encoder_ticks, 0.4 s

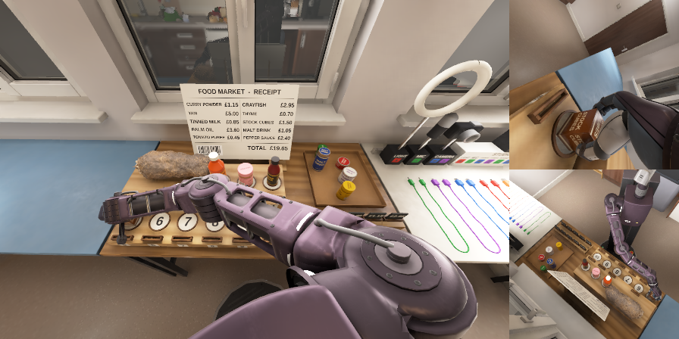R joints 65 -17 -94 47 35 -39 17, 553 248 79, 37 -11 -92, 46 89 8, 48, tips 13 8 105, 20 69 105, 5 69 105, -9 34 52, -18 33 47. Torso joints 722. Base. Head -28 51. Camera 119 -36 638, 56 -30 -77, -47 -88 0
2787,1858,983,2586,2448,1601,2243,48,13,8,105,20,69,105,5,69,105,-9,34,52,-18,33,47,722,0,0,2048,1731,2623

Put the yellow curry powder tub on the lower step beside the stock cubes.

2829,1883,1008,2665,2468,1539,2246,48,12,9,105,20,69,105,5,69,105,-9,34,55,-18,34,49,722,0,0,2048,1732,2623
